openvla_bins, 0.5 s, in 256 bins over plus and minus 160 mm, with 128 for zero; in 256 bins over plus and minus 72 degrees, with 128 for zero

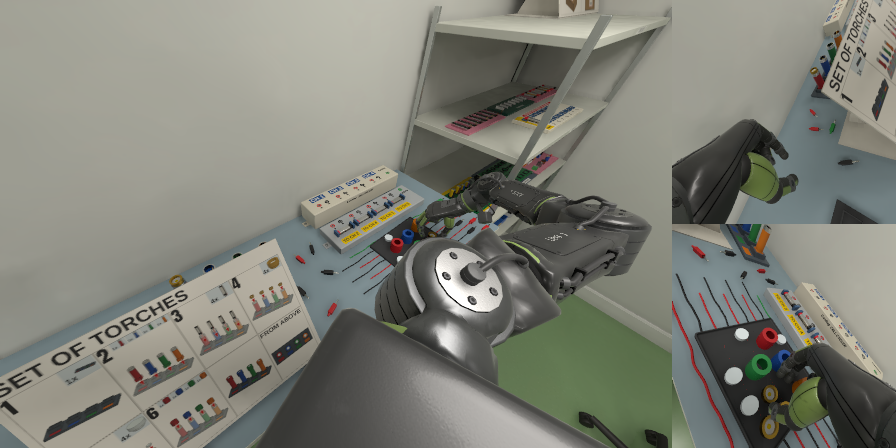R 305 32 781, -1 73 69, -94 -25 25, 36, tips 15 21 124, 23 72 125, 6 72 125, -10 40 66, -22 39 60. L -559 263 290, 0 72 70, -2 70 -72, 13, tips 15 -27 124, 15 -66 125, 7 -44 74, -10 -40 66, -21 -39 60. Base. Head -59 44. Camera 623, 0 -72 -70

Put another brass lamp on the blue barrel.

127 133 134 128 128 128 94 128 128 128 128 128 128 128 128 128 128 128 128 128 128 128 128 128 128 128 128 128 33 128 128 128 128 128 128 128 128 128 128 128 128 128 128 128 128 128 128 128 128
